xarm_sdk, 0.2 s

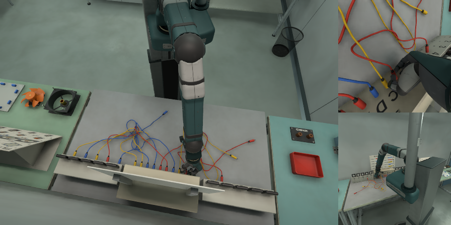R 696 -48 44, 34 -61 -72, 26 79 -55, 1, tips 18 34 106, 18 57 108, 7 44 67. Base. Camera 790 -132 943, -44 6 -90, 17 98 -1
arm.set_servo_cartesian([695.8, -48.3, 43.6, -142.5, 25.2, 179.8])
arm.set_gripper_position(8)
arm.move_thumb(17.5, 34.4, 106.5)
arm.move_index(18.5, 56.5, 108.1)
arm.move_middle(6.5, 44.2, 67.4)
base.move(0.0, 0.0, 0.0)

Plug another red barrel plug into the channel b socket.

arm.set_servo_cartesian([698.7, -49.6, 44.5, -142.5, 25.2, 179.7])
arm.set_gripper_position(0)
arm.move_thumb(19.7, 48.9, 98.9)
arm.move_index(21.9, 42.5, 99.5)
arm.move_middle(6.5, 44.2, 64.4)
base.move(0.1, 0.0, 0.0)
